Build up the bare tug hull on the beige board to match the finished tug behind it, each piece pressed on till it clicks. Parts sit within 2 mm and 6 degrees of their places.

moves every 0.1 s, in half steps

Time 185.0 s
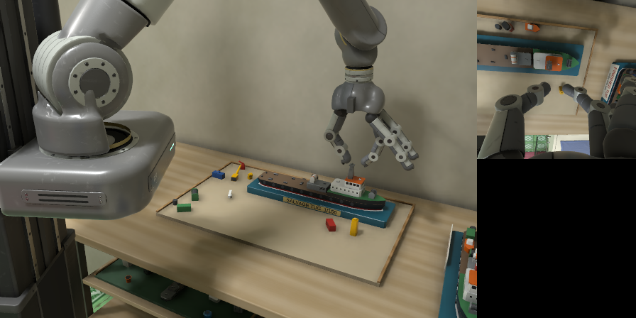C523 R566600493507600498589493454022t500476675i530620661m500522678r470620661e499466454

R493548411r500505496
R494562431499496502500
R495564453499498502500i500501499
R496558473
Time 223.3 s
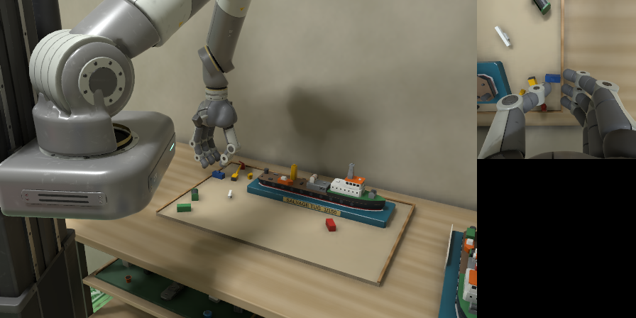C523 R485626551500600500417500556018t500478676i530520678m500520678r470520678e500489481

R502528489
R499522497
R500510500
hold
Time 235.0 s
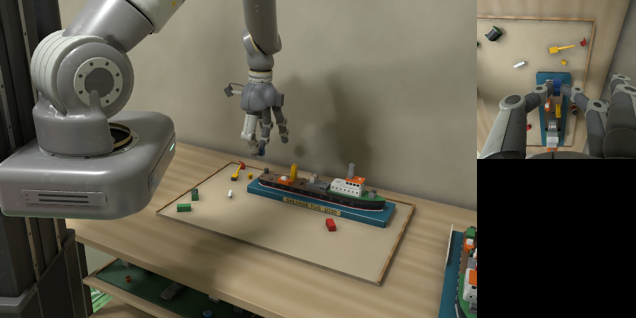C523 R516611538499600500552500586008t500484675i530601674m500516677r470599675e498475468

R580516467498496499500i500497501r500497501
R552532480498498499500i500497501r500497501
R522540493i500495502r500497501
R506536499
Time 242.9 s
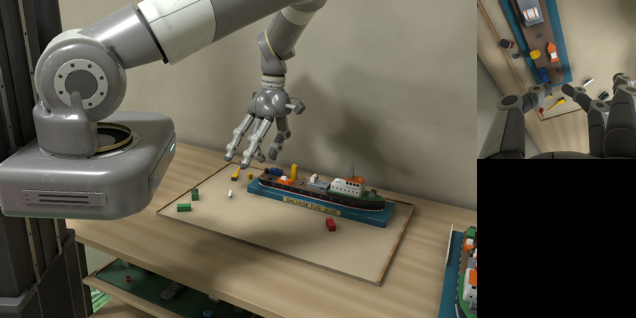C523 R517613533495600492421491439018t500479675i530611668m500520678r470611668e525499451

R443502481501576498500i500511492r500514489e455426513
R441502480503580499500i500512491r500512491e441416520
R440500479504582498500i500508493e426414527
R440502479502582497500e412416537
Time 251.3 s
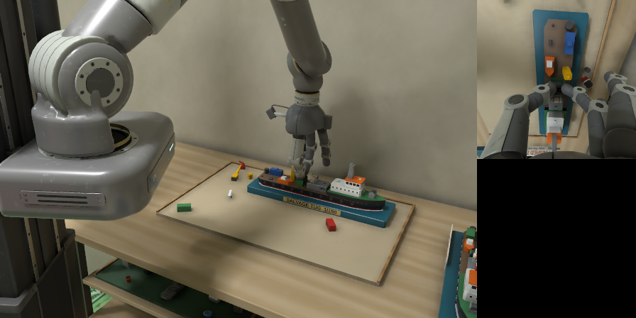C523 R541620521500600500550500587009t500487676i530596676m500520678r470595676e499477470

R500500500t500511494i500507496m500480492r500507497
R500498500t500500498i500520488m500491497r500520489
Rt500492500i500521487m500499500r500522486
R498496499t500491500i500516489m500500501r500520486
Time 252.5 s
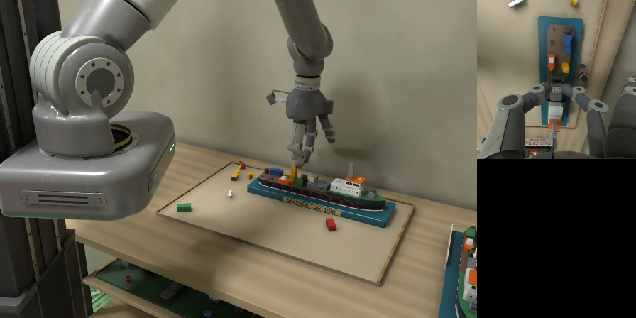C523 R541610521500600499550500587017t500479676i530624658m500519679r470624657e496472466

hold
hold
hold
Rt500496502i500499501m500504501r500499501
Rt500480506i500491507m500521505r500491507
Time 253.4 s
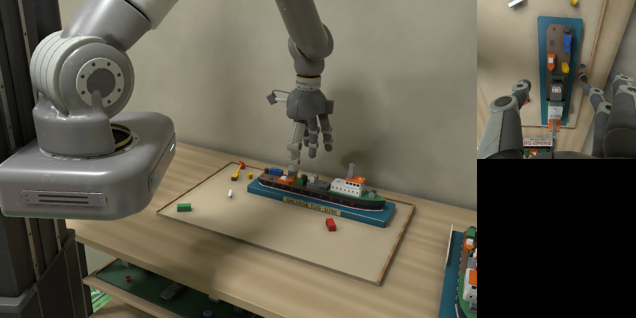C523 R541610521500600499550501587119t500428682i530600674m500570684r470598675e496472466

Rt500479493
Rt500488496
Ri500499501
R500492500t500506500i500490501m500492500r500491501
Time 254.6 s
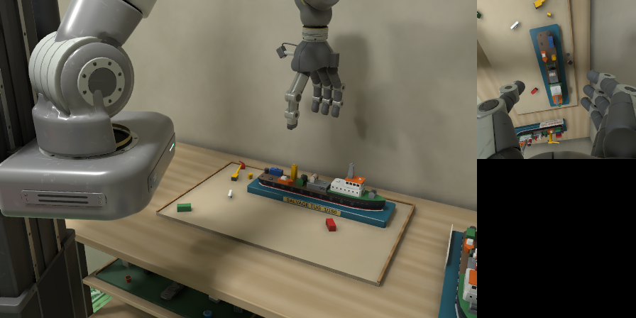C523 R545581525502600501573498569111t500427676i530562678m500562678r470562678e486461461

R535502538504572498500t500509500i500488500m500488500r500488500
R532546536502566497500t500509500i500488500m500488500r500488500
R524578528501548496500t500510500i500488500m500488500r500488500
R517596518501532496500t500511500i500488500m500488500r500488500
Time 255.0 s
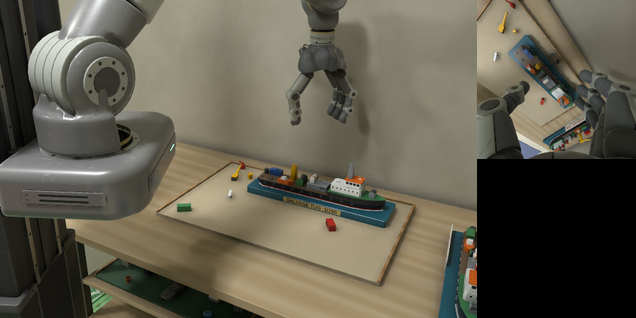C523 R551588533504600501596495528088t500437676i530548678m500548678r470548678e489469471

R509600508502518497500t500511500i500488500m500488500r500488500
R505594503502508497500t500511500i500488500m500488500r500488500
R502584501t500510500i500488500m500488500r500488500
R500570500501500498500t500511500i500488500m500488500r500488500
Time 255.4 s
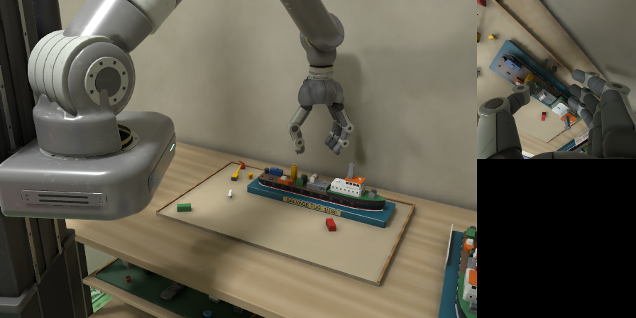C523 R553609534506600501598494518062t500448676i530534678m500534678r470534678e493479478

R500554500t500512500i500488500m500488500r500488500
R498540499t500512500i500490500m500495500r500490500
R498530499t500512500i500495500m500495500r500495500
R500520500t500513500i500496500m500496500r500496500
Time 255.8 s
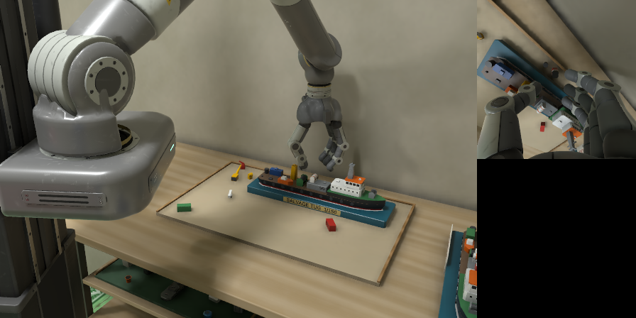C523 R553619534506600501598494518040t500461676i530523678m500524678r470522678e496484481

R500514500t500513500
Rt500513500
R500502500t500504498i500497499m500497499r500497499
Rt500504500i500499500m500499500r500500499
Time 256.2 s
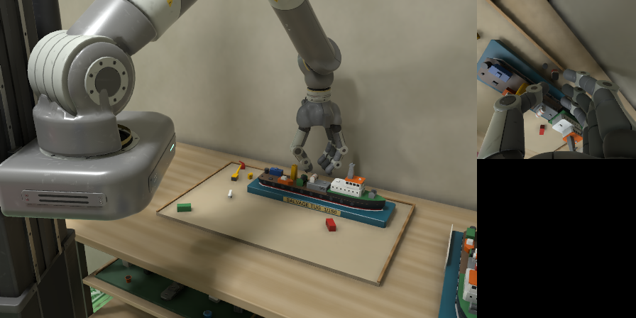C523 R553621534506600501598494518022t500474676i530520678m500520678r470520678e496486481

Rt500503500i500501500r500501500
R499500497i500501500m500501500
Rr500501501
hold
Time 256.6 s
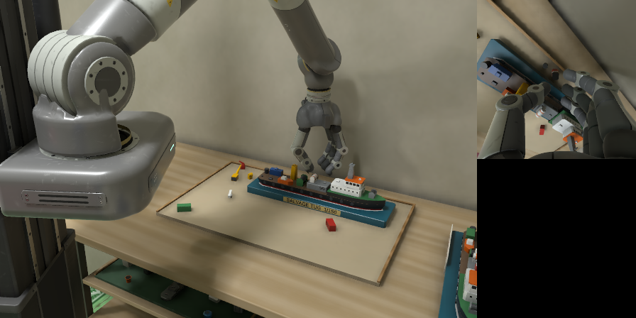C523 R553621534506600501598494518020t500477676i530520678m500520678r470521678e496486481

R500506507
R499520516
R498534518
R499544509
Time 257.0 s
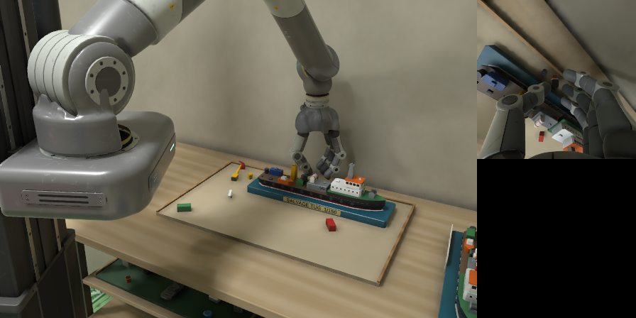C523 R553626537506600501598494518020t500477676i530520678m500521678r470521678e497489484

R501538503502500501500
R500522500
R500508500
hold
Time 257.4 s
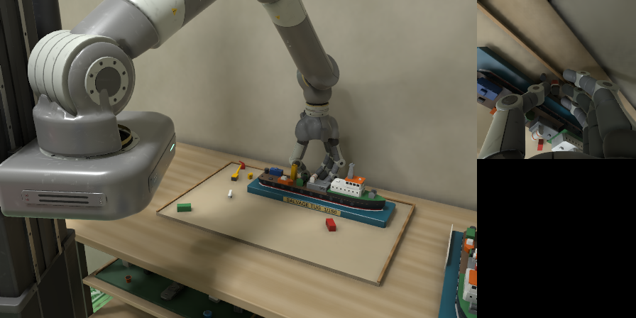C523 R552631537506600501598494518020t500477676i530520678m500521678r470521678e499493485

hold
hold
Rt500506500i500495500m500495500r500494500
hold
Rr500494500
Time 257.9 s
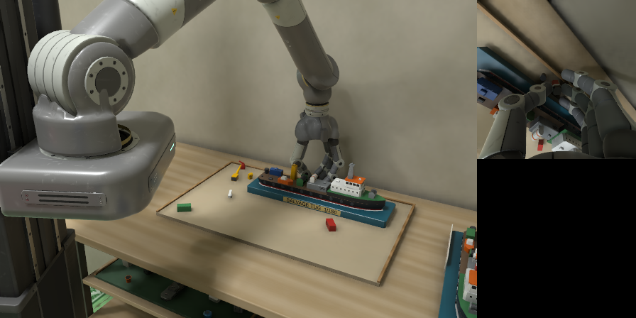C523 R552631537506600502598494518014t500481676i530517678m500518678r470516678e499493485

Rt500501500i500495500m500499500r500494500
Ri500495500m500500499r500494499
Rr500494499
Ri500495500r500494500
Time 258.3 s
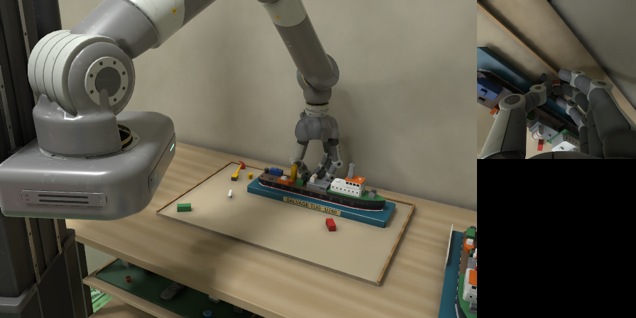C523 R553631537506600502598494518014t500481677i530512678m500518678r470510678e499493485

Ri500495500
Ri500495500m500501500
Rt500509496i500498498m500497499r500498498
Rt500515494i500496497m500493498r500495497
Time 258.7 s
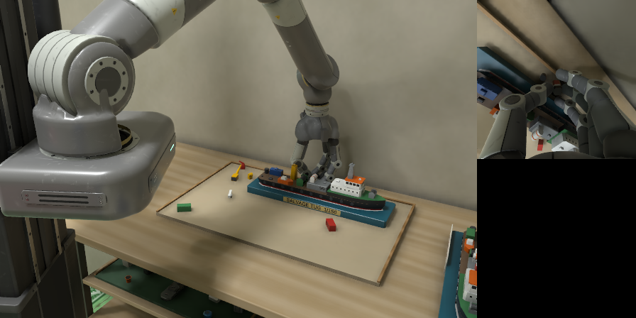C523 R553631537506600502598494518014t500481676i530507678m500519678r470507678e499493485

Rt500511496i500499499m500495499r500497498
R498488499t500509497i500499500m500492498r500497499
R500468500t500509496i500499499m500489496r500497498
R497440498500502500500t500509496i500498498m500488495r500497498
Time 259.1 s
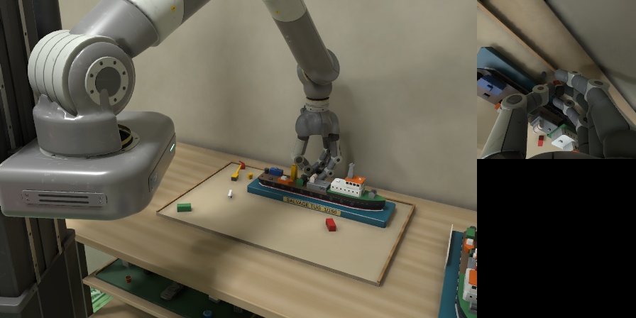C523 R553626537506600502598494518011t500486675i530505676m500521678r470504676e498491484

R488412492500504500500t500510496i500497499m500486496r500497499
R470406480500510500500t500508497i500499500m500488496r500499500
R444420462499520502500t500506498i500501501m500489497r500501501
R424444449499528502500t500507497i500500501m500487496r500500501
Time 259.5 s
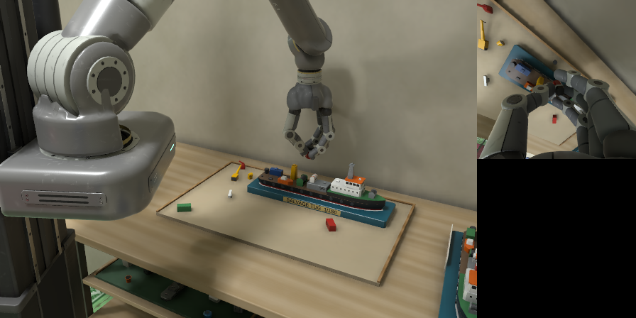C523 R544607531506600502600494507011t500486675i530504675m500521679r470502675e489475478

R415470440499532502500t500510496i500499500m500486495r500499500
R407494438499534502500t500512495i500497499m500485495r500497499
R407516438499534502500t500514494i500497498m500484494r500497498
R414538442497532501500t500515493i500496498m500483494r500496498
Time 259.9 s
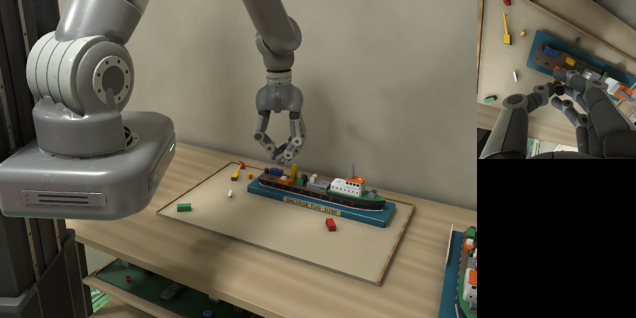C523 R524608518506600500598494481010t500487675i530502674m500521678r470500675e476463472

R424560449497528501500
R442576461499522502500m500481493
R463584475499514502500
R480574487499506502500
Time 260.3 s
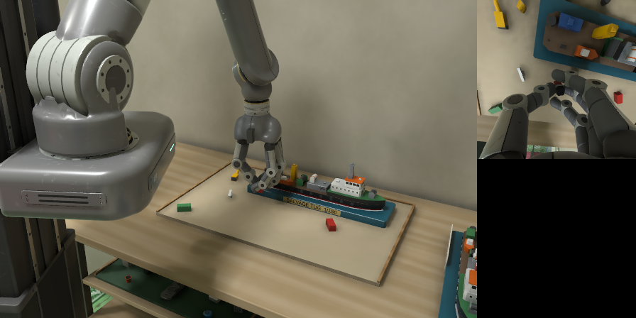C523 R512625510505600498594494467010t500488674i530500674m500521679r470498674e475467478

R492552494500502500500
R497530498
R498514499t500512495m500482493r500501500
R500504500t500506498i500503502m500484495r500503502
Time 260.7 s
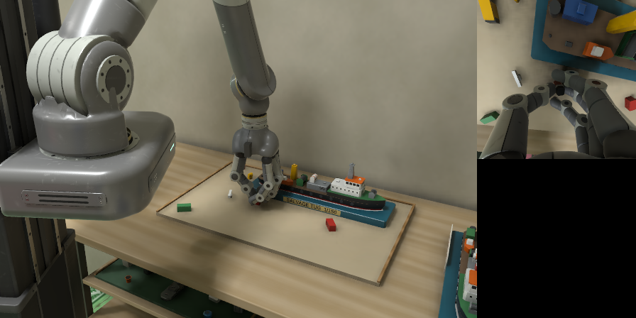C523 R512631510506600498594494467010t500488674i530500674m500521679r470498674e477472482

Rt500503499i500505502m500486495r500505502
Ri500505502
Rr500503501
Rt500506498m500488496
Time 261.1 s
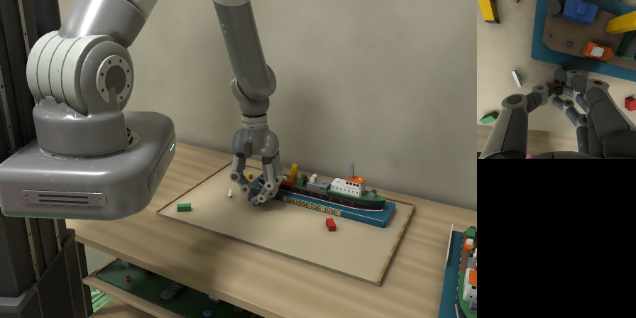C523 R512631510506600499594494467011t500485676i530504676m500519678r470503676e477472482

Rt500503499i500499500m500495498r500500501
Rt500501500m500501500r500499500
Rt500499500i500501500m500502501r500501500
Rt500498500i500503500m500503500r500502499
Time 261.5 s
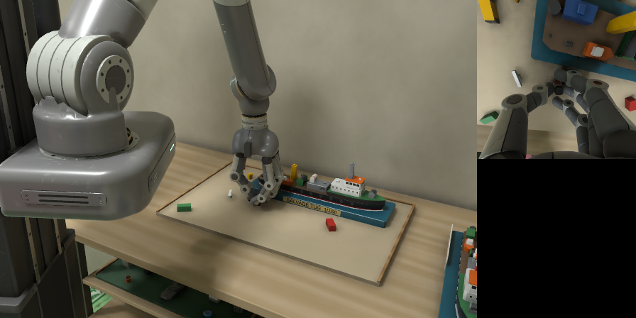C523 R512631510506600499594494467014t500484676i530504676m500522679r470503676e477472482

Rt500496500i500505500m500503500r500504500
Rt500493500i500512501m500506500r500512501
Rt500495500i500512502m500504500r500514502
Ri500510502m500500499r500513502
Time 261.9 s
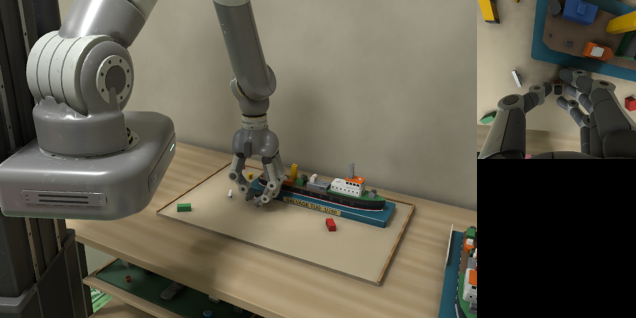C523 R512631510506600499594494467024t500479676i530515677m500526678r470514677e477472482

Ri500506501m500496499
Rm500494500
hold
Ri500501500r500501500
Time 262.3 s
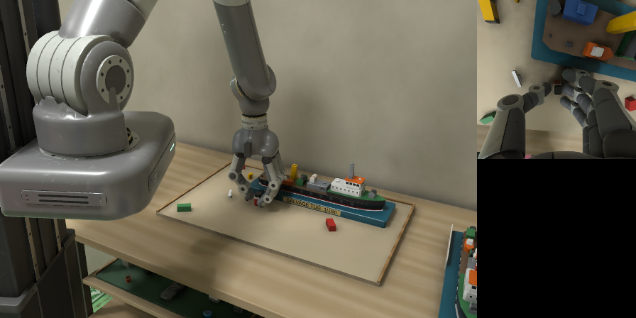C523 R512631510506600499594494467020t500478676i530519678m500521678r470519678e477472482

R500498500
hold
R500492500
R500482500
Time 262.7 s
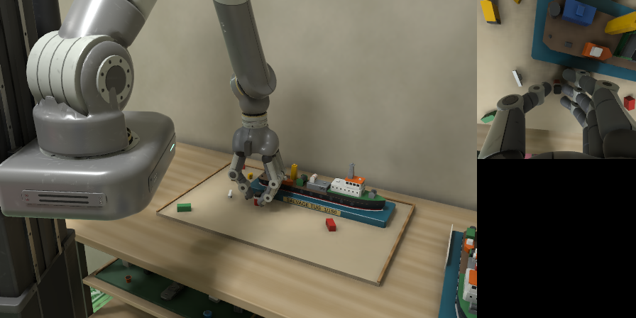C523 R512629510506600499594494467019t500478676i530520678m500520678r470520678e477471482

R501470498
R501462498
R500466500
R498478499
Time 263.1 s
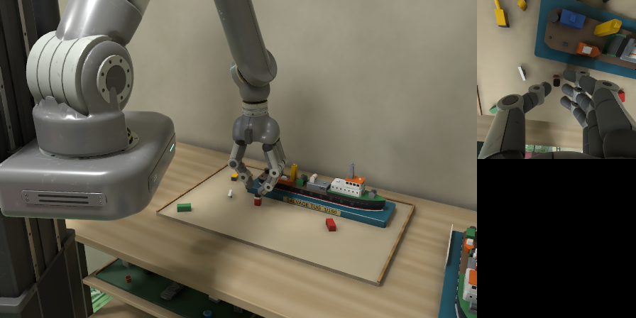C523 R512622510506600499594494467019t500478676i530520678m500520678r470520678e474467478

hold
R500498500
hold
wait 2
Rt500496501i500506502m500504501r500506502
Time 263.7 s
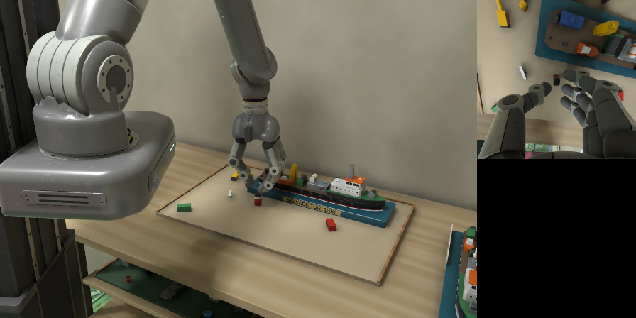C523 R512621510506600499594494467019t500478676i530520678m500520678r470520678e473466477

Rt500479506i500524506m500520505r500522505
Rt500459507i500571500m500545506r500570499
Rt500441501i500583489m500560500r500583489
Rt500448496i500571481m500552495r500573481
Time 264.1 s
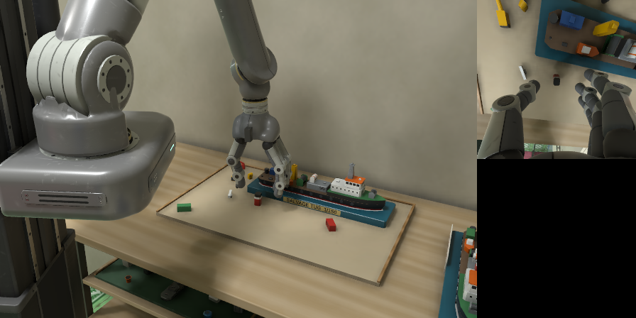C523 R512621510506600499594494467090t500445683i530578682m500559685r470577682e474466477

Rt500464493i500538482r500539482
Rt500481495i500518488r500517489
Rt500489496r500511491
Rt500494498i500507494r500510492
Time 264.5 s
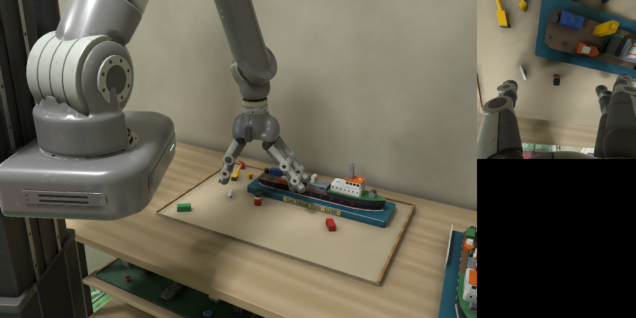C523 R512621510506600499594494467152t500410677i530614666m500590679r470617663e473466477

Rt500506499i500511491m500493500
Rt500511499m500489499
R500502500m500490499
Rt500509499m500490499r500501499
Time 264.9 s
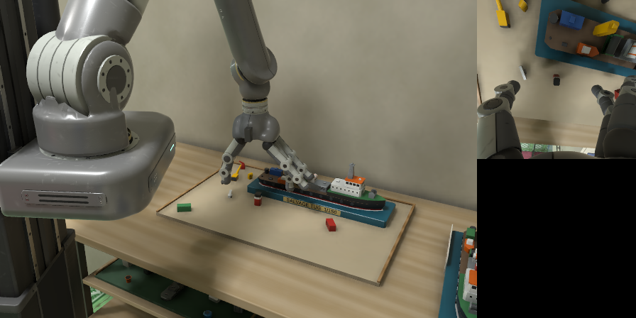C523 R512622510506600499594494467138t500418676i530623659m500579678r470624658e474466477

Rt500508500m500489500
Rt500508500m500488500
Rt500507500m500488500
Rt500507500m500488500
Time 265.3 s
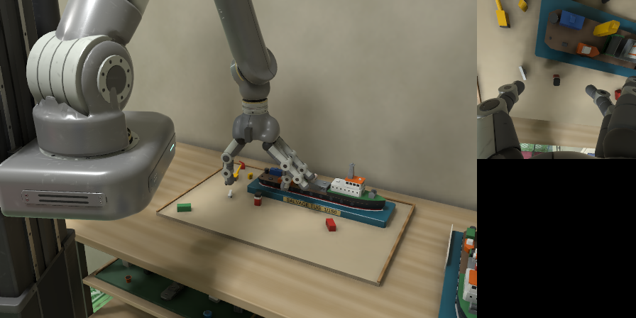C523 R512622510506600499594494467117t500427676i530624658m500566678r470625657e474466477

Rt500507500m500488500
Rt500507499m500488500
Rt500508499m500488500
Rt500509500m500488500
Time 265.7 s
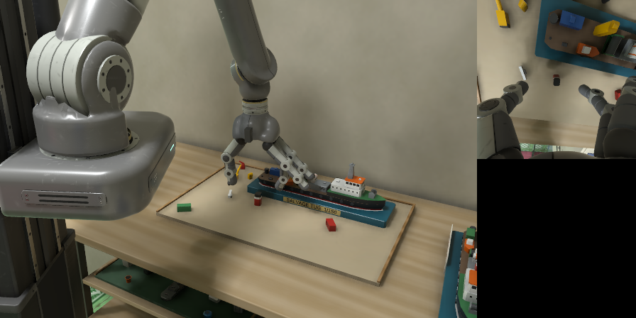C523 R512622510506600499594494467095t500434676i530624658m500552678r470625657e474466477

Rt500509500m500488500
Rt500510500m500488500
Rt500510500m500488500
Rt500510500m500488500
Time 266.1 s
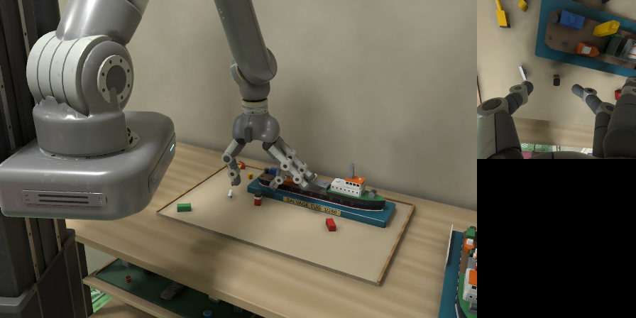C523 R512622510506600499594494467071t500444676i530624658m500539678r470625657e474466477

Rt500511500m500488500
Rt500512500m500488500
Rt500512500m500495500
Rt500512500m500495500
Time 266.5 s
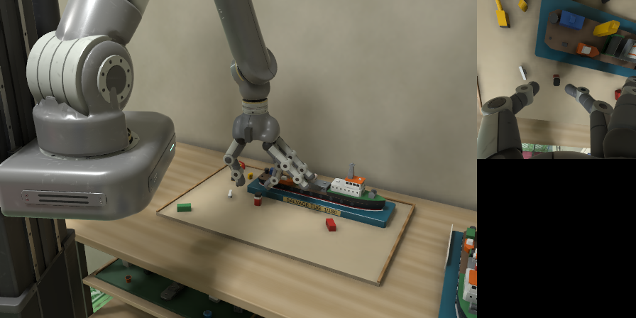C523 R512622510506600499594494467046t500456676i530624658m500526678r470625657e474466477

Rt500512500
Rt500512500
hold
Rt500505498i500499500m500491497r500498502
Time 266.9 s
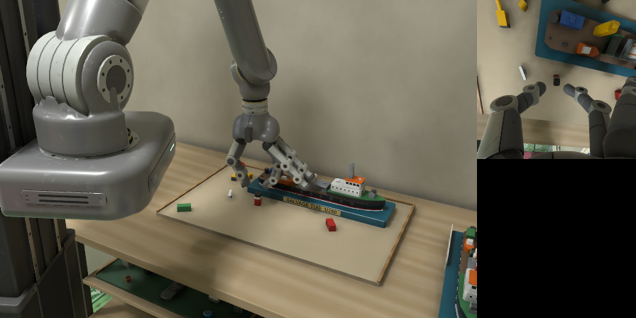C523 R512622510506600499594494467031t500469676i530624658m500523678r470625657e474466477

Rt500503500i500501499m500499500r500501500
Rt500505499i500501499m500494498r500499501
Rt500511497i500499500m500486495r500496503
Rt500501500i500503497m500501500r500499500
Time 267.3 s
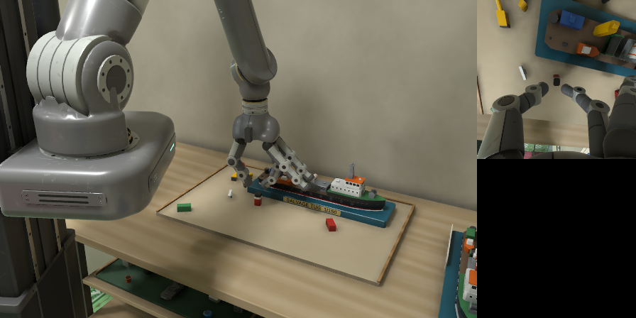C523 R512622510506600499594494467019t500474675i530621660m500516676r470622659e474466477

Rt500500501i500505496m500507502r500504497
R498500499i500508493r500508493
R498502499t500499501i500505496r500505496
Rr500502498
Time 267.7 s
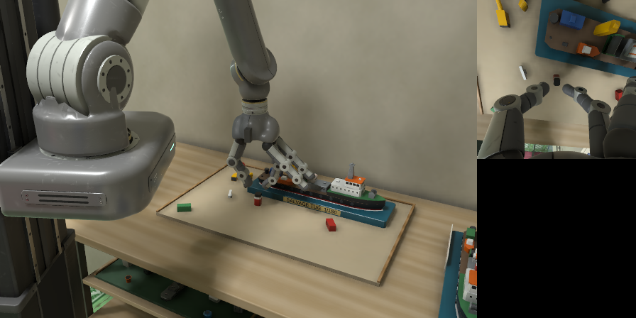C523 R512622510506600499594494467025t500474676i530625657m500522678r470625657e474466478

R500504500
hold
R498502499
hold
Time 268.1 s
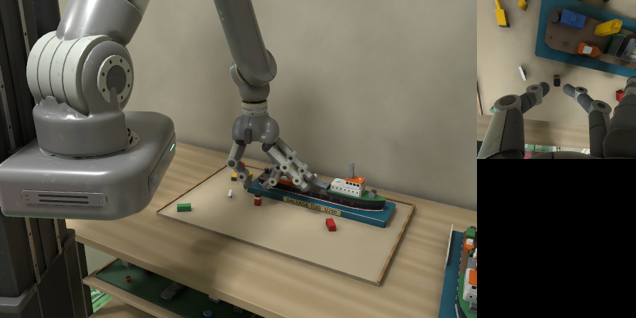C523 R512623510506600499594494467025t500474676i530625657m500523678r470625657e474467478

hold
R500502500
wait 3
R500500500
hold
hold
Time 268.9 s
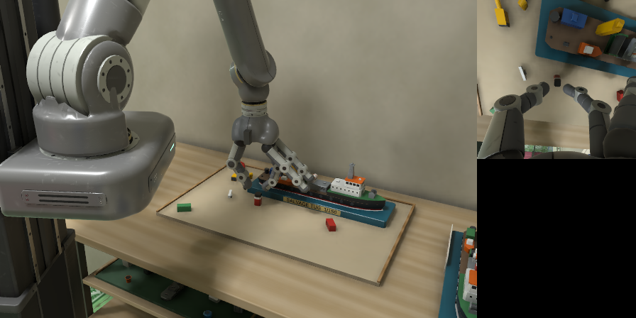C523 R511623510506600499594494467025t500474676i530625657m500523678r470625657e474467478

hold
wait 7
R504512501498502499500
R508526498
R506532499
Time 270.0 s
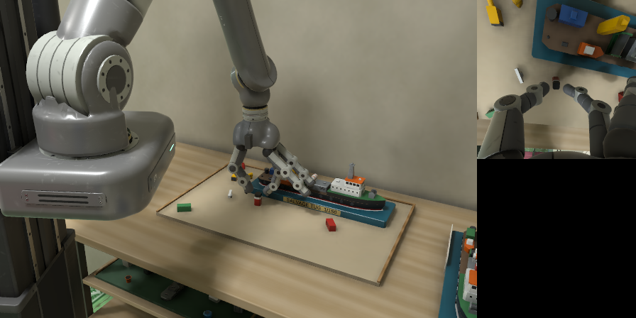C523 R513627510506600498594494466025t500474676i530625657m500523678r470625657e475469480

R503530499
R501520498
R500510500
hold
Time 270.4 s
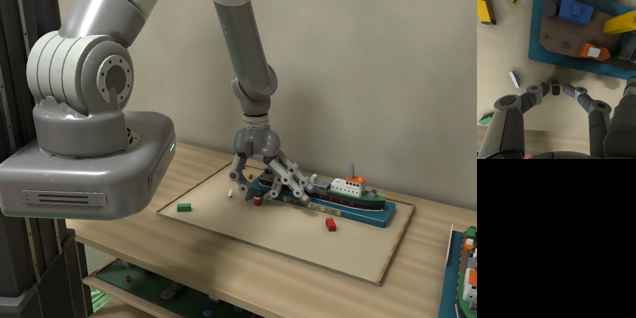C523 R513631510506600498594494466025t500474676i530625657m500523678r470625657e477472483

hold
hold
Rt500505500m500496500
hold
Rm500496500
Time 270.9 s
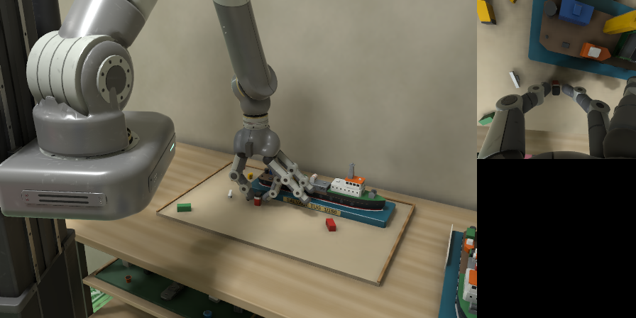C523 R513631510506600498594494466020t500477676i530625657m500521678r470625657e477472483

Rt500505500m500496500
Rt500505500m500496500
Rm500496500
Rt500502499m500495498r500499501
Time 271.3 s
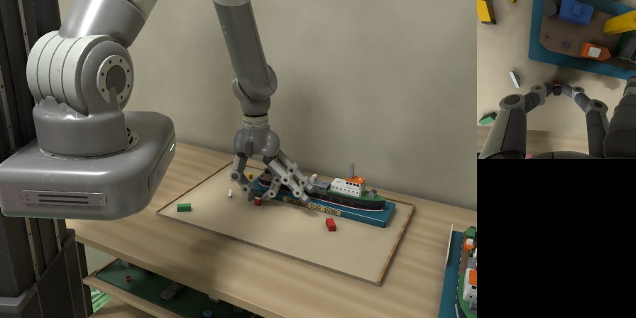C523 R513631510506600498594494466013t500481676i530625657m500518678r470625657e477472483

Rt500510496i500496504m500484493r500494505
Rt500517492i500493506m500473487r500493506
Rt500520491i500493506m500471485r500493506
R500490500t500520491i500492506m500471486r500492506
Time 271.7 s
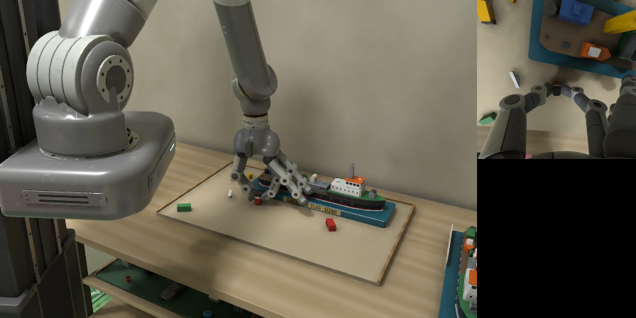C523 R513630510506600498594494466010t500482675i530618662m500515677r470618662e477472483

R500470500i500492506r500492506
R512444501500492500500i500492506r500492506
R533420501500474500500i500492505r500492505
R559418499499452502500i500492505r500492505
